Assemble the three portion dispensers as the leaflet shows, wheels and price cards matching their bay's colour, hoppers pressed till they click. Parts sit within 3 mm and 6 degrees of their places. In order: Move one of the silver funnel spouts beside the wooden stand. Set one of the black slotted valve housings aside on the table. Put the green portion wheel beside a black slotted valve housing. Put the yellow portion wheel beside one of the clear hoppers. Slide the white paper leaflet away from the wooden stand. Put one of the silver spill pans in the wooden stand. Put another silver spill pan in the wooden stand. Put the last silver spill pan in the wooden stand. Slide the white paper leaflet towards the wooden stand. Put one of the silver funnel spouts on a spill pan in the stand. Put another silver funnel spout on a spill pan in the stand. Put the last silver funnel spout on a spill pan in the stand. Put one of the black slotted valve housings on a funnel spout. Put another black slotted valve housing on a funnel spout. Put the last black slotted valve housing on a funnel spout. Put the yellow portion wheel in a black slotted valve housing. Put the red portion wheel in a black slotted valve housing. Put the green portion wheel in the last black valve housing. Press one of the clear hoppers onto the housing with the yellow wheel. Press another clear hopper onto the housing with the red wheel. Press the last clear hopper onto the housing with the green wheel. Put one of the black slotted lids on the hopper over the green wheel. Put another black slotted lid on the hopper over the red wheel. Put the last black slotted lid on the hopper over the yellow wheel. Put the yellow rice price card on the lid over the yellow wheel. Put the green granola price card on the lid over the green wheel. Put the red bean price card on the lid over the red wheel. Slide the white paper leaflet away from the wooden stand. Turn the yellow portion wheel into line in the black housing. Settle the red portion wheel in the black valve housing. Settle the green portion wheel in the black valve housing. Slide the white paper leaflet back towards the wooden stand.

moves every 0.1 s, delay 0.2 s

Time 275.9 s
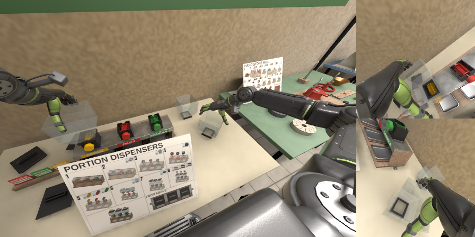C545 R548620369500600499415500553096t515472613i521621615m504621616r487619614l472613596e614556299 L403573326499600498535499406096t515527615i521380616m504379616r487379613l472384593e374552242 E479545

Rt500504503m500494504r500496503
Rt500505503i500500499m500495503r500501500l500493505
R500499499t500505503i500501499m500495503l500494504
Rt500505503m500499500
Ri500502499
